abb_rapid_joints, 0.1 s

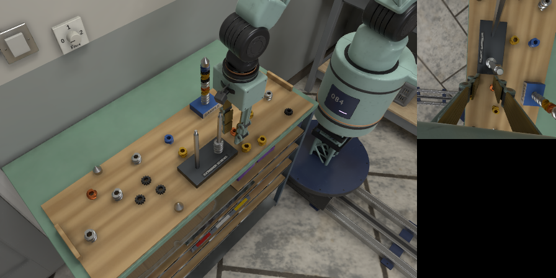R joints 10 30 119 0 31 -7, 666 -112 88, 1 0 -100, -6 -100 0, 42. Torso joints 86. Camera 1145 269 858, -42 -43 -80, -72 69 0
MoveAbsJ [10.1,29.8,119.0,0.2,30.9,-6.8], vmax, fine, tool0;
g_MoveTo 41.6;
Set_torso [85.6];

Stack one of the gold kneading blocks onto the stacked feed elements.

MoveAbsJ [8.1,27.8,124.6,-0.1,27.9,6.9], vmax, fine, tool0;
